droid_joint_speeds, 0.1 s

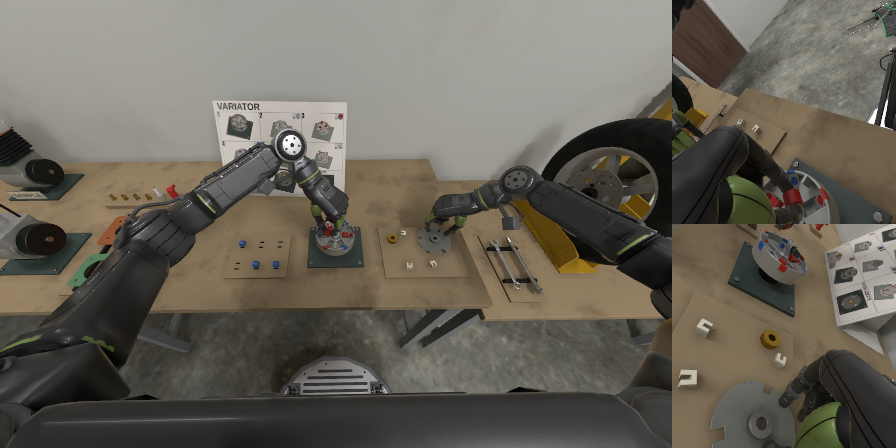R joints 58 63 -67 86 108 -61 -60, 482 -304 833, 0 1 -100, 32 95 1, 19, tips 15 23 124, 15 71 125, 6 43 74, -10 40 66, -21 39 60. L joints 66 19 -62 80 99 -90 -63, 442 10 894, -5 2 -100, 50 87 -1, 2, tips 15 -34 124, 16 -58 125, 6 -45 62, -10 -43 56, -22 -42 51. Torso joints 390. Base. Head -1 51. Camera 99 -4 1352, 62 -1 -78, -2 -100 0

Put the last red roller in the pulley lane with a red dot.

[0.00, 0.00, 0.00, -0.01, 0.01, 0.00, -0.01, 0.80, 0.000, 0.000, 0.000, 0.000, 0.000, 0.000, 0.000, 0.000, 0.000, 0.000, 0.000, 0.000, 0.000, 0.000, 0.000, -0.05, -0.03, -0.14, -0.12, -0.02, 0.14, -0.14, 1.00, 0.000, 0.000, 0.000, 0.000, 0.000, 0.000, 0.000, 0.000, 0.000, 0.000, 0.000, 0.000, 0.000, 0.000, 0.000, 0.001, 0.000, 0.000, 0.00, 0.00, 0.00]
